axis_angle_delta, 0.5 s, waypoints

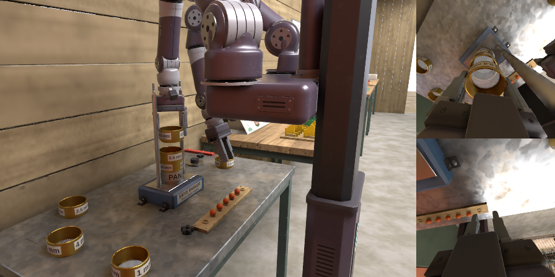R 244 -158 873, -38 1 -93, -1 -100 0, 32. L 373 -1 986, -1 0 -100, -83 -56 1, 81. Base. Camera -226 785 1210, 49 -84 -24, -87 -50 -2

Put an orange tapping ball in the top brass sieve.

right position: 0.0 0.1 0.0; rotation: -0.63 -0.72 0.28 0.1
left position: 1.0 0.0 0.0; rotation: 0.10 -0.99 -0.02 0.4; gripper: 7.0
base: 0.0 0.0 0.0
